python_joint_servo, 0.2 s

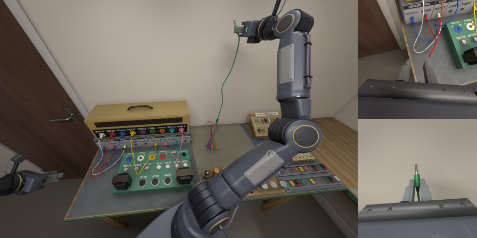R joints 109 33 135 46 -59 58 -13, 365 -673 712, 92 -37 -10, -37 -93 0, 12. L joints 54 64 85 86 -66 64 -26, 588 220 204, 35 -48 -80, -80 -59 0, 28. Torso joints 558. Base. Head -40 41. Camera 37 -55 760, 58 -48 -66, -64 -77 0
right.servo_j([1.894, 0.573, 2.348, 0.798, -1.037, 1.006, -0.233])
right.gripper.move(0.012)
left.servo_j([0.941, 1.121, 1.488, 1.507, -1.148, 1.117, -0.457])
left.gripper.move(0.028)
torso.move(0.558)
base.move(0.000, 0.000, 0.000)
head.move(-0.698, 0.715)

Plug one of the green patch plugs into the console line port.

right.gripper.move(0.000)
